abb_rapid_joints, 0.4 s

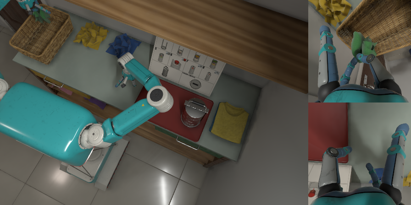R joints 103 65 -97 113 104 -73 15, 429 -225 129, 1 0 -100, 65 76 0, 52, tips 0 -33 123, 92 0 112, 0 33 123, -96 0 109. L joints 90 76 -64 79 -86 92 -150, 558 427 274, 27 1 -96, -96 -11 -27, 0, tips 0 -1 121, 83 0 119, 0 -13 120, -83 0 119. Torso joints 381. Base. Camera -44 -583 1330, 31 14 -94, 40 -92 0
T_ROB_R: MoveAbsJ [103.5,65.0,-96.5,113.3,103.8,-72.9,15.1], vmax, fine, tool0;
T_ROB_R: g_MoveTo 52.1;
T_ROB_R: Set_thumb [0.0,-32.6,123.2];
T_ROB_R: Set_index [92.1,0.0,112.1];
T_ROB_R: Set_middle [0.0,32.9,122.9];
T_ROB_R: Set_ring [-96.2,0.0,108.6];
T_ROB_L: MoveAbsJ [89.9,76.1,-64.0,78.9,-86.4,92.5,-150.0], vmax, fine, tool0;
T_ROB_L: g_MoveTo 0.0;
T_ROB_L: Set_thumb [0.0,-1.1,121.3];
T_ROB_L: Set_index [82.9,0.0,118.9];
T_ROB_L: Set_middle [0.0,-13.5,120.2];
T_ROB_L: Set_ring [-82.9,0.0,118.9];
Set_torso [381.0];
Set_base [0.0,0.0,0.0];

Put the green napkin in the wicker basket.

T_ROB_R: g_MoveTo 51.6;
T_ROB_R: Set_thumb [0.0,-32.5,123.2];
T_ROB_R: Set_index [96.1,0.0,108.2];
T_ROB_R: Set_middle [0.0,32.5,122.9];
T_ROB_R: Set_ring [-96.6,0.0,108.4];
T_ROB_L: MoveAbsJ [88.2,74.0,-63.6,69.7,-88.9,86.7,-164.1], vmax, fine, tool0;
T_ROB_L: Set_thumb [0.0,-23.4,101.0];
T_ROB_L: Set_index [84.9,0.0,117.2];
T_ROB_L: Set_middle [0.0,17.0,97.4];
T_ROB_L: Set_ring [-84.9,0.0,117.2];
